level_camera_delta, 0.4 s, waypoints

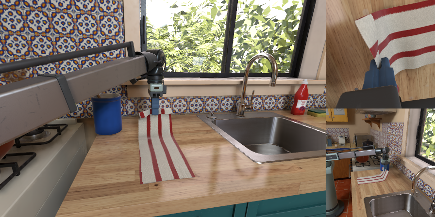R -32 192 656, 0 100 0, 18 0 -98, 5. Camera 292, 0 26 97, 100 -2 0

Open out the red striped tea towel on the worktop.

R491564551500500500495
